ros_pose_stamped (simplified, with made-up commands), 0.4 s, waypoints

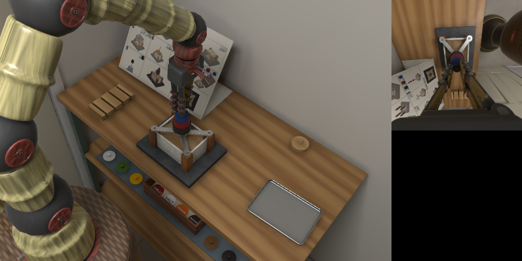R 513 67 224, 0 7 -100, -100 -2 0, 20. Base. Camera -51 -472 1081, 47 41 -78, 68 -73 3
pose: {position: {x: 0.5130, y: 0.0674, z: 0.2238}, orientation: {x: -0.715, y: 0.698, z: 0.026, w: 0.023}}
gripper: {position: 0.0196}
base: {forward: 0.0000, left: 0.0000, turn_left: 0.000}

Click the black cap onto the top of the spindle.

pose: {position: {x: 0.5127, y: 0.0670, z: 0.2143}, orientation: {x: -0.715, y: 0.698, z: 0.026, w: 0.023}}
gripper: {position: 0.0097}
